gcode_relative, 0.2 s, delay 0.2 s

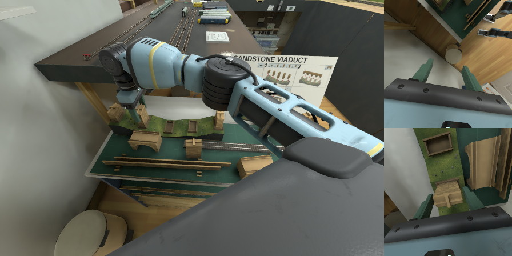R 630 -9 110, 1 0 -100, -87 50 -1, 70. L 589 266 322, 1 1 -100, -100 1 -1, 70. Base. Head -26 50. Camera 189 -33 472, 58 -28 -77, -43 -90 0

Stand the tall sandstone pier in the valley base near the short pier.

T1 G91 G1 X-2.7 Y-1.2 Z19.0
